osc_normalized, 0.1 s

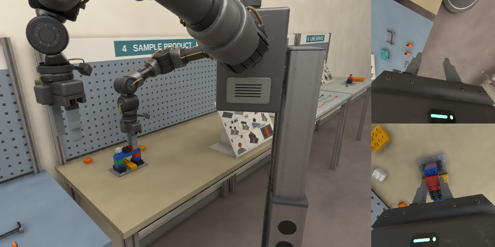R 553 -118 104, 0 0 -100, -84 54 0, 31. L 437 420 380, 1 0 -100, -93 36 -1, 54. Base. Camera 53 870 575, 22 -92 -32, -97 -23 -3

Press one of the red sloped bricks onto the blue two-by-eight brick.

[0.000, 0.000, 0.019, 0.000, 0.000, 0.000, 0.99, 0.000, 0.000, 0.000, 0.000, 0.000, 0.000, 0.03, 0.000, 0.000, 0.000]
